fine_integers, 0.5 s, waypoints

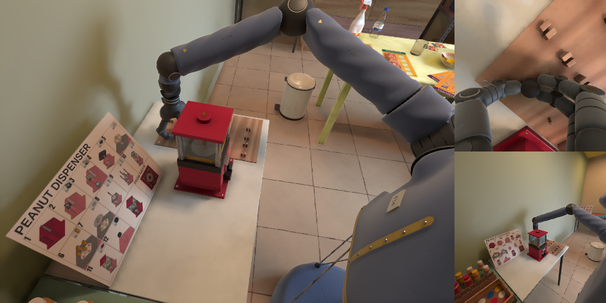R 936 -178 5, 0 0 -100, -47 -88 0, 26, tips 0 -27 159, 15 22 160, -15 21 161. Base. Camera 402 451 788, 28 -61 -74, -89 -46 5
93556,-17768,450,30442,-7610,-24,2558,0,-2652,15917,1517,2205,16040,-1517,2106,16061,0,0,0

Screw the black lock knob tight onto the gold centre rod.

93547,-17767,436,30442,-7608,-24,833,0,-2054,15613,1517,1668,15795,-1517,1695,15873,-5,-3,1
